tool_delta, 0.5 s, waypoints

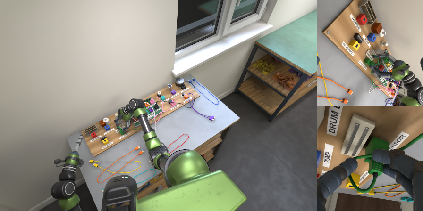R -270 1139 679, -26 89 -37, 89 7 -45, 24, tips 0 -25 146, 12 11 143, -12 22 147. L -432 967 443, -8 62 78, 13 -77 63, 126, tips 0 76 145, 12 -74 147, -12 -74 146. Base. Camera 1995, -1 79 61, 100 2 0

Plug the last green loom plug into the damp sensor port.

R499504501500500500479t500515495i500497500m500488496 L500500500500500500499t500500500i500500500m500500500
